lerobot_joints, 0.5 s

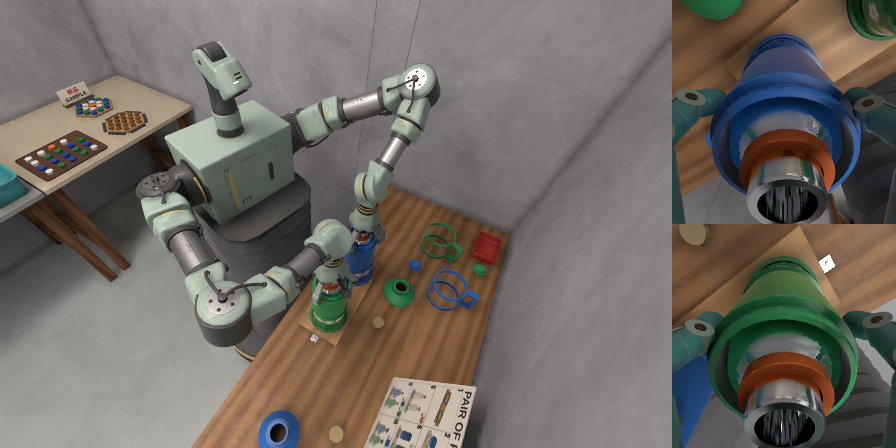R joints 94 14 -98 111 -120 98 27, 402 1 216, 0 0 -100, -76 -65 0, 98, tips 0 -58 147, 50 28 147, -49 27 147. L joints -53 148 36 136 -103 54 -8, 353 195 216, 0 -1 -100, 15 -99 1, 98, tips 0 58 147, 49 -28 147, -49 -28 146. Torso joints 427. Base. Camera 683 -312 1025, -42 47 -78, 71 70 4
{"right_j1.pos": 93.8, "right_j2.pos": 14.2, "right_j3.pos": -98.0, "right_j4.pos": 111.5, "right_j5.pos": -119.6, "right_j6.pos": 98.5, "right_j7.pos": 26.6, "right_grip.pos": 69, "right_thumb_x.pos": 0.0, "right_thumb_y.pos": -58.1, "right_thumb_z.pos": 146.9, "right_index_x.pos": 49.8, "right_index_y.pos": 27.6, "right_index_z.pos": 146.8, "right_middle_x.pos": -48.7, "right_middle_y.pos": 26.9, "right_middle_z.pos": 146.6, "left_j1.pos": -52.9, "left_j2.pos": 147.7, "left_j3.pos": 35.6, "left_j4.pos": 135.7, "left_j5.pos": -102.7, "left_j6.pos": 53.7, "left_j7.pos": -7.6, "left_grip.pos": 69, "left_thumb_x.pos": 0.0, "left_thumb_y.pos": 58.3, "left_thumb_z.pos": 146.9, "left_index_x.pos": 48.7, "left_index_y.pos": -27.8, "left_index_z.pos": 146.5, "left_middle_x.pos": -49.0, "left_middle_y.pos": -28.0, "left_middle_z.pos": 146.5, "t1.pos": 427.0, "forward.pos": 0.0, "left.pos": 0.0, "turn_left.pos": 0.0}

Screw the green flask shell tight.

{"right_j1.pos": 87.8, "right_j2.pos": 14.5, "right_j3.pos": -91.5, "right_j4.pos": 111.2, "right_j5.pos": -127.5, "right_j6.pos": 108.1, "right_j7.pos": 79.1, "right_grip.pos": 58, "right_thumb_x.pos": 0.0, "right_thumb_y.pos": -26.8, "right_thumb_z.pos": 143.1, "right_index_x.pos": 9.2, "right_index_y.pos": 3.5, "right_index_z.pos": 135.8, "right_middle_x.pos": -8.5, "right_middle_y.pos": 3.5, "right_middle_z.pos": 135.6, "left_j1.pos": -53.0, "left_j2.pos": 148.3, "left_j3.pos": 35.0, "left_j4.pos": 135.4, "left_j5.pos": -101.7, "left_j6.pos": 52.9, "left_j7.pos": -59.7, "left_grip.pos": 58, "left_thumb_x.pos": 0.0, "left_thumb_y.pos": 28.3, "left_thumb_z.pos": 143.7, "left_index_x.pos": 8.2, "left_index_y.pos": -4.8, "left_index_z.pos": 135.5, "left_middle_x.pos": -8.0, "left_middle_y.pos": -6.0, "left_middle_z.pos": 135.5, "t1.pos": 426.8, "forward.pos": 0.0, "left.pos": -0.1, "turn_left.pos": 0.0}
